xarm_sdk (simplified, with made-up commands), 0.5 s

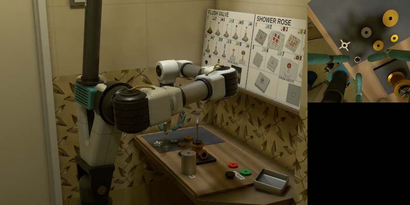R 437 213 72, 0 1 -100, 36 -93 0, 45, tips 0 -29 168, 25 14 168, -25 15 168. Camera -503 -1278 727, 49 83 -27, 86 -51 -2
arm.set_servo_cartesian([436.9, 212.8, 71.6, -179.8, -0.3, 21.1])
arm.set_gripper_position(218)
arm.move_thumb(0.0, -28.7, 167.5)
arm.move_index(24.8, 14.4, 167.6)
arm.move_middle(-25.2, 14.6, 167.6)

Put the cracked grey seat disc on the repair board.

arm.set_servo_cartesian([471.8, 92.8, 113.3, -179.9, -0.1, 21.2])
arm.move_index(24.6, 14.4, 167.6)
arm.move_middle(-25.3, 14.8, 167.5)
